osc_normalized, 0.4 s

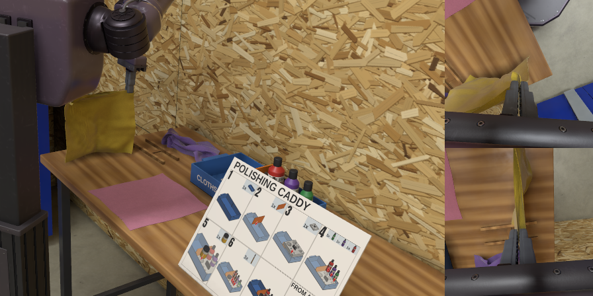R 513 8 231, -7 4 -100, 52 85 0, 2. L 331 119 231, 7 -5 -100, -43 90 -7, 3. Base. Camera -1156 -913 846, 87 30 -39, 36 -93 8

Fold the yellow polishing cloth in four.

[-0.090, -0.143, -0.071, 0.000, 0.000, 0.000, 0.98, -0.084, -0.145, -0.070, 0.013, -0.012, -0.071, 0.99, 0.000, 0.000, 0.000]
